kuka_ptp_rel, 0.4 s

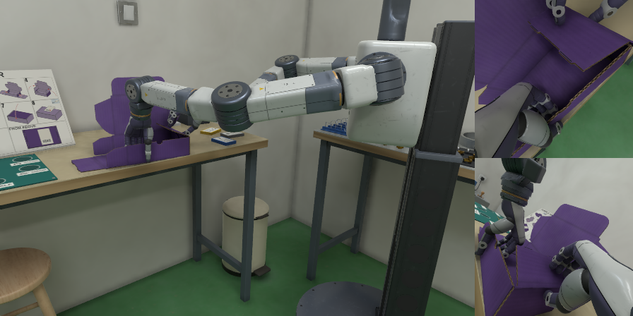R joints 88 18 -111 89 -6 -48 112, 690 55 897, 60 28 -75, 71 25 66, 37, tips 10 22 124, 21 73 126, 4 73 125, -12 73 121, -27 75 109. L joints 75 19 -61 40 70 -79 -26, 711 212 834, -25 24 -94, -70 63 34, 0, tips 16 -39 122, 21 -53 121, 5 -53 121, -13 -59 120, -28 -59 109. Torso joints 614. Camera 89 1115 1186, 32 -90 -31, -94 -34 3

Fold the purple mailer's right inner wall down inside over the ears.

R: PTP_REL {A1 5.44, A2 -0.40, A3 -3.97, A4 -2.60, A5 7.39, A6 12.72, A7 -4.56}
R: GRIP(36.6)
R: SET_thumb({thumb_x 2.9, thumb_y 1.0, thumb_z 0.4})
R: SET_index({index_x 0.1, index_y -0.3, index_z -1.0})
R: SET_middle({middle_x 0.0, middle_y -1.2, middle_z 0.2})
L: PTP_REL {A1 0.78, A2 0.31, A3 -1.46, A4 0.25, A5 1.39, A6 -0.05, A7 0.34}
L: GRIP(0.1)
SET_torso({t1 -5.1})
